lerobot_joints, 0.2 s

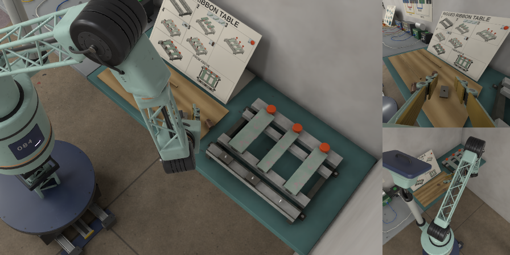R joints -18 48 117 62 63 15, 500 433 83, -51 66 -55, 79 61 0, 56. Torso joints 165. Base. Camera 1019 -207 1349, -31 41 -86, 75 66 5
{"j1.pos": -18.0, "j2.pos": 48.3, "j3.pos": 117.1, "j4.pos": 62.4, "j5.pos": 62.7, "j6.pos": 15.3, "grip.pos": 32, "t1.pos": 164.9, "forward.pos": 0.0, "left.pos": 0.0, "turn_left.pos": 0.0}

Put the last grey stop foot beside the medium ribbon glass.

{"j1.pos": -17.8, "j2.pos": 50.1, "j3.pos": 116.8, "j4.pos": 62.8, "j5.pos": 62.1, "j6.pos": 13.6, "grip.pos": 30, "t1.pos": 164.7, "forward.pos": 0.0, "left.pos": 0.0, "turn_left.pos": 0.0}
